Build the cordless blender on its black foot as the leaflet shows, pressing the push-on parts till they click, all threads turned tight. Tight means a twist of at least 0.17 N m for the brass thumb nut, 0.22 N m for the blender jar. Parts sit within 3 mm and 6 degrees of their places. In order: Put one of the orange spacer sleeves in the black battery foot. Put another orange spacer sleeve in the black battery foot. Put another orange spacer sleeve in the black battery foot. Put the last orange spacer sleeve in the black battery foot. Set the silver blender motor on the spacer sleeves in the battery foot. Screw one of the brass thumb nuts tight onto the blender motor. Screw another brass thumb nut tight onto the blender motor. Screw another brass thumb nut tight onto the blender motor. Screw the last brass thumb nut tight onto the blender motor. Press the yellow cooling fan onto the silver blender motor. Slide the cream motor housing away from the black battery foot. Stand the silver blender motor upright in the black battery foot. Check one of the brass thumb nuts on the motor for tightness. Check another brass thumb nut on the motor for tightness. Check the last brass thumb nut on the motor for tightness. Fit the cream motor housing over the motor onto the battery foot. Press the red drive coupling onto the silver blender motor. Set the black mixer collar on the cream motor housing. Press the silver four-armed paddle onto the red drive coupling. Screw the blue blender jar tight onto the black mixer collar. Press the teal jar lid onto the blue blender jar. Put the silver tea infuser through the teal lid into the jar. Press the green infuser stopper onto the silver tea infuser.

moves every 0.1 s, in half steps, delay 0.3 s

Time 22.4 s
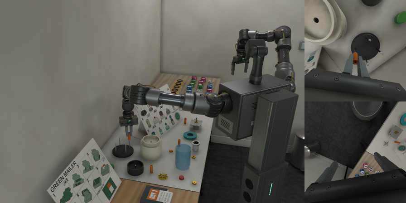C525 R656683767500600500411500454110e707606731 L463748656500600500404500472014e483655603

L500512500e498516500
L500512500
L500512500
L500500500
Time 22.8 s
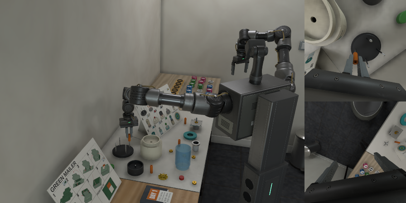C525 R656683767500600500411500454110e707606731 L463750655500600500404500472014e483656603

hold
hold
hold
hold
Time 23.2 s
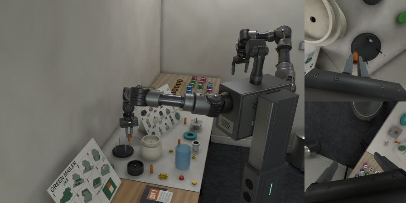C525 R656683767500600500411500454110e707606731 L463750655500600500404500472014e483658603

hold
hold
L500502502
hold
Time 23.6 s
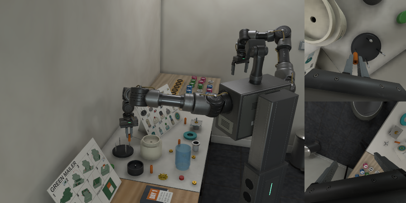C525 R656683767500600500411500454110e707606731 L463750655500600500404500472014e483658603

L498502500
hold
L499502498
L499502496
L501502496
